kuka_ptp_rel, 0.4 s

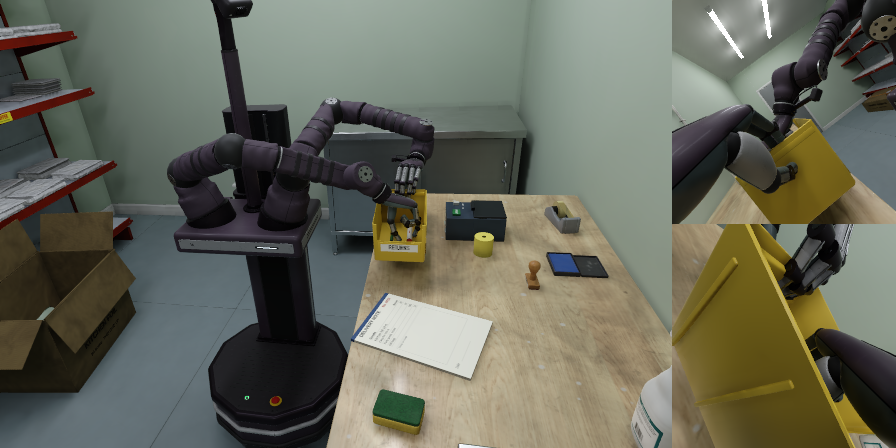R joints -55 80 45 81 -84 24 15, 137 564 94, 18 21 -96, -48 87 10, 21, tips 15 14 140, 15 66 141, 6 35 80, -9 32 71, -22 32 63. L joints 3 -69 -74 107 8 80 -99, 22 536 172, 65 -14 -75, -74 15 -66, 2, tips 16 -32 139, 20 -53 140, 5 -46 141, -13 -45 136, -28 -56 120. Torso joints 574. Camera 1359 629 774, -86 -20 -46, -19 98 -7

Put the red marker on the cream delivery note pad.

R: PTP_REL {A1 0.01, A2 0.13, A3 -0.04, A4 0.00, A5 -0.29, A6 -0.06, A7 0.22}
R: GRIP(10.8)
R: SET_thumb({thumb_x 0.0, thumb_y 6.0, thumb_z 0.0})
R: SET_index({index_x -0.9, index_y -5.8, index_z 0.1})
L: GRIP(0.0)
